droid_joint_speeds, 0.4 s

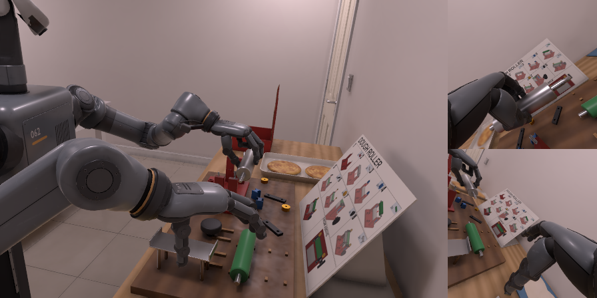R joints 0 68 21 131 75 -62 12, 533 -310 215, 33 16 -93, 85 38 37, 96, tips 17 -13 122, 29 106 123, 6 107 125, -18 107 121. L joints 41 46 -36 125 19 -74 53, 612 78 194, 43 -12 -89, -87 19 -45, 32, tips 16 -22 123, 26 -70 125, 6 -71 124, -14 -42 56. Torso joints 599. Camera 522 -720 509, 3 94 -33, 100 -1 7

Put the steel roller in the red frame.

[0.00, 0.00, 0.00, 0.00, 0.00, 0.00, 0.00, 0.00, 0.000, 0.000, 0.000, 0.000, 0.000, 0.000, 0.000, 0.000, 0.000, 0.000, 0.000, 0.000, -0.74, 0.50, 0.66, 0.35, 0.37, 0.32, -0.27, 0.82, 0.000, 0.000, 0.000, 0.000, 0.000, 0.000, 0.000, 0.000, 0.000, 0.000, 0.000, 0.000, 0.000]
